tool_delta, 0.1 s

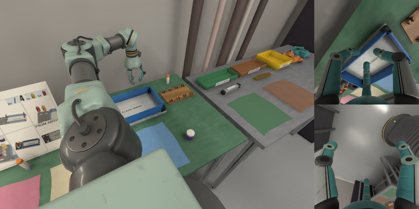R 468 277 -441, 0 100 0, -47 0 88, 142, tips 0 -82 147, 71 41 147, -71 41 147. L -127 488 694, 0 100 0, 98 0 21, 38, tips 0 27 147, 23 -14 147, -23 -13 146. Base. Head 62 45. Camera 618, 0 71 71, 100 0 0

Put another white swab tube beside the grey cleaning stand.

R496500501500500500500 L501504501500500500501t500500500i500500500m499500500 B540500499 E500500
